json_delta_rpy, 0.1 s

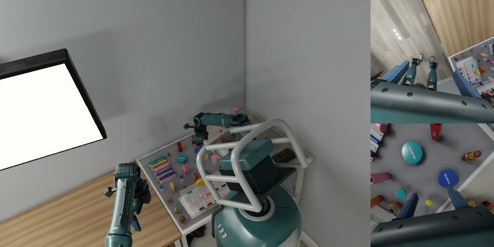R 341 -700 74, 10 1 -99, 0 -100 -1, 73. L 415 -38 385, 0 0 -100, 0 -100 0, 110. Base. Camera 40 519 1253, 23 -75 -62, -97 -19 -13

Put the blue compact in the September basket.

{"right": {"position": {"x": 2.8, "y": -12.3, "z": -7.7}, "rotation": {"roll": -0.4, "pitch": -3.3, "yaw": -5.6}}}
